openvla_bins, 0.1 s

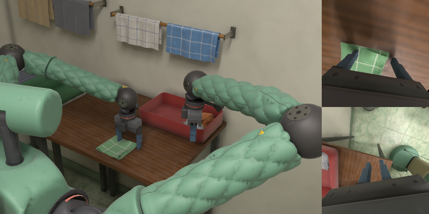R 116 103 1333, -2 88 48, -7 48 -87, 25. L -134 149 1565, 0 88 47, 83 26 -50, 95. Camera 903, 2 -88 -48

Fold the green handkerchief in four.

128 128 128 128 128 128 58 131 129 126 128 128 128 220
